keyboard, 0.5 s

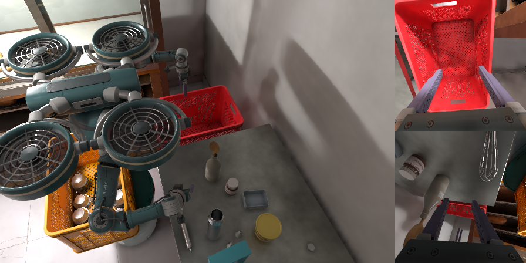R -45 1026 481, 17 74 65, -98 21 2, 50. L -74 1032 1092, 0 100 0, -29 0 96, 80. Camera 1192, 0 80 61, 100 -1 0

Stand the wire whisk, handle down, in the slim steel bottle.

R> a14 f50 s69 k30 q8 l4
